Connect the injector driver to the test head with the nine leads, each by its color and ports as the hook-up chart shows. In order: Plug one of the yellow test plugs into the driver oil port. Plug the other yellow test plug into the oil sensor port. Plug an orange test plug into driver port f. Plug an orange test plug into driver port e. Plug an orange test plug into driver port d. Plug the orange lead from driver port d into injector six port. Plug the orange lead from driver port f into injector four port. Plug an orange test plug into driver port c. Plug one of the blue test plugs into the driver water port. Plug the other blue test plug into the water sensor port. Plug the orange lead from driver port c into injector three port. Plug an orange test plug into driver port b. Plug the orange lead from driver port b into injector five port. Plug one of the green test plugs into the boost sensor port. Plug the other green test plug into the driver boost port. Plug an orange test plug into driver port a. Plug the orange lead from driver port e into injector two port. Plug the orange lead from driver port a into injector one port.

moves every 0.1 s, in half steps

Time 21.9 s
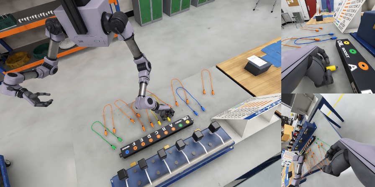C552 R330655375593518532510570430024t515527625i522566626m505566625r487567622l468568610e294659454 L519722359523587457418493443007t515469609i522439610m505456574r489460565l473463558e482674447

Li499505500l500500501
Lt500498500i499505500
Lt500497500
Lt500497500
Lt501497498i500504498
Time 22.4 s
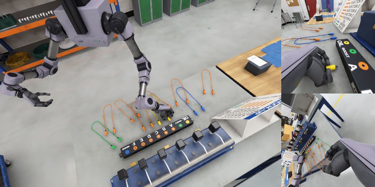C552 R330655375593518532510570430024t515527625i522566626m505566625r487567622l468568610e294659454 L519722359523587457418493443002t515467609i522443610m505456574r489460565l473463558e482674446

Lt502489494i499511493m500500498r500499498l500499499
Lt503482490i499517488m500500497r500500497l500500498
Lm500500497r500500497l500500498
Li499517489m500500497r500500497l500500498
Lt504483491m500500497r500500497l500500498
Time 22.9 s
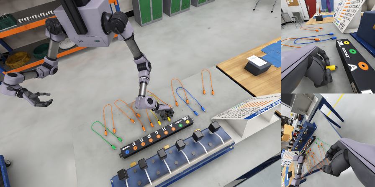C552 R330655375593518532510570430024t515527625i522566626m505566625r487567622l468568610e293659454 L519722359523587456418493443002t514467609i522444610m505456570r489460561l473463555e482674447

Li499516490m500500497l500500498
Lt504484492i499515491m500500497r500499497l500499498
L494520500493498499500t503487494i499512493r500500498
L493520499495488498500t501495498i500505498m500500501r500501500l500500501
L491518499495478498500t500501500i500499500r500501502
